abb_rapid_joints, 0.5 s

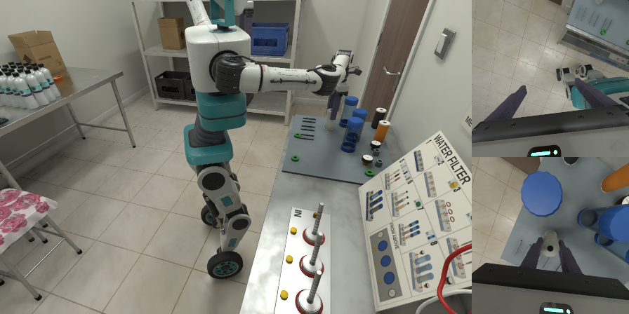R joints 82 5 -83 57 -101 91 60, 561 -27 87, 0 0 -100, -15 -99 0, 41. L joints 22 126 22 127 -35 99 -138, 224 298 377, 0 0 -100, 0 -100 0, 128. Torso joints 384. Base. Camera -80 -976 633, 15 79 -59, 98 -20 -3
T_ROB_R: MoveAbsJ [81.5,4.9,-82.8,56.6,-100.5,90.7,59.6], vmax, fine, tool0;
T_ROB_R: g_MoveTo 41.1;
T_ROB_L: MoveAbsJ [21.6,126.4,21.5,127.3,-34.7,99.0,-138.0], vmax, fine, tool0;
T_ROB_L: g_MoveTo 128.0;
Set_torso [384.2];
Set_base [0.0,0.0,0.0];

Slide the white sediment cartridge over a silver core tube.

T_ROB_R: MoveAbsJ [83.3,8.2,-81.8,62.0,-99.2,93.2,61.5], vmax, fine, tool0;
T_ROB_R: g_MoveTo 30.9;
T_ROB_L: MoveAbsJ [21.6,126.5,21.6,127.3,-34.6,99.0,-137.9], vmax, fine, tool0;
